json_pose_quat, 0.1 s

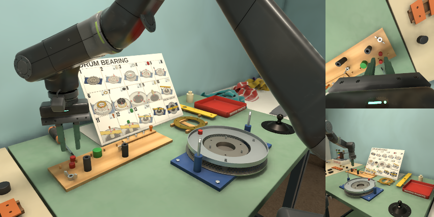R 697 -113 930, -1 0 -100, 81 58 0, 25. Base. Camera 320 348 1239, 24 -91 -34, -96 -27 2
{"arm": {"position": [0.697, -0.113, 0.930], "rotation": [0.002, -0.458, -0.889, 0.001], "gripper": 0.025}, "base": [0.000, 0.000, 0.000]}

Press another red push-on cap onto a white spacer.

{"arm": {"position": [0.700, -0.111, 0.919], "rotation": [0.001, -0.462, -0.887, -0.001]}}
